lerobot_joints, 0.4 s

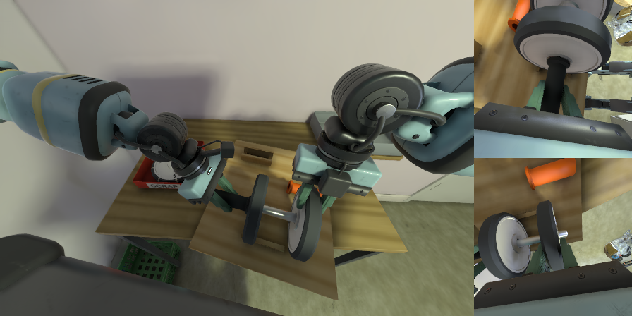R joints 132 32 -85 116 -70 96 -89, 400 -101 861, -20 1 -98, -10 -100 1, 28. L joints 149 43 -121 128 -69 37 -26, 404 70 802, -7 -55 -83, -100 9 2, 32. Torso joints 264. Base. Head 12 49. Camera 234 16 1161, 65 13 -75, 20 -98 0
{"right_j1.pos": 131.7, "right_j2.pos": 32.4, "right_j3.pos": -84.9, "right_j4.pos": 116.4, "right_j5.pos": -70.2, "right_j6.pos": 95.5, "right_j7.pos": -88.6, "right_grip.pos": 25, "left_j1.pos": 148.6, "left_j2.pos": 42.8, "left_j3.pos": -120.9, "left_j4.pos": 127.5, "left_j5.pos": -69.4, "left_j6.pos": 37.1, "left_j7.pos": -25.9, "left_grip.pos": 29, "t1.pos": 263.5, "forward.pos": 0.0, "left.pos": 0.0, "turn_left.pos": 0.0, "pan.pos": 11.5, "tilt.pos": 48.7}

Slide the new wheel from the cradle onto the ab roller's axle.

{"right_j1.pos": 130.8, "right_j2.pos": 28.3, "right_j3.pos": -84.9, "right_j4.pos": 114.0, "right_j5.pos": -71.1, "right_j6.pos": 94.6, "right_j7.pos": -87.6, "right_grip.pos": 0, "left_j1.pos": 148.2, "left_j2.pos": 40.9, "left_j3.pos": -121.0, "left_j4.pos": 127.6, "left_j5.pos": -71.1, "left_j6.pos": 35.3, "left_j7.pos": -23.5, "left_grip.pos": 0, "t1.pos": 263.6, "forward.pos": 0.0, "left.pos": 0.1, "turn_left.pos": 0.0, "pan.pos": 11.4, "tilt.pos": 48.7}
